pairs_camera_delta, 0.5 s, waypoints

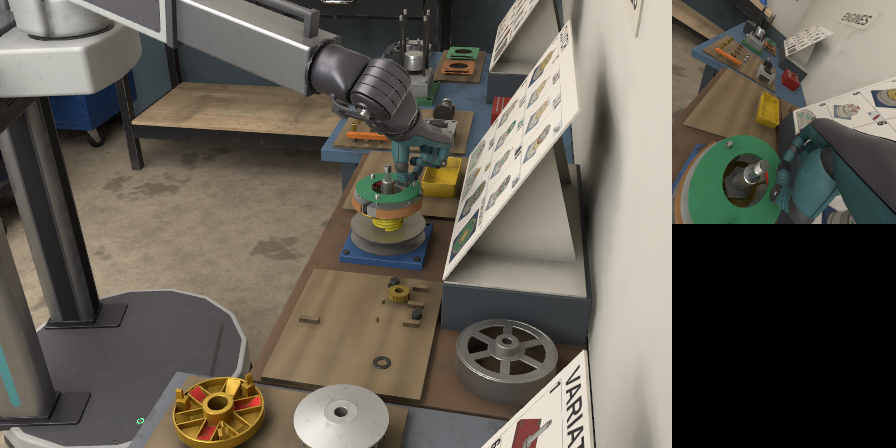R 131 -70 1194, 6 86 51, 61 -44 66, 0, tips 17 35 104, 19 60 104, 7 33 70, -8 28 65, -17 31 56. Base. Camera 660, -4 -87 -50

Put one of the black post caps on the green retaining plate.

position x=+1 y=+7 z=+3 grip=+1 thumb thumb_x=+1 thumb_y=+5 thumb_z=-3 index index_x=+1 index_y=-6 index_z=-4 middle middle_x=+0 middle_y=+0 middle_z=+0 ring ring_x=+0 ring_y=+0 ring_z=-2 little little_x=+0 little_y=+0 little_z=+1
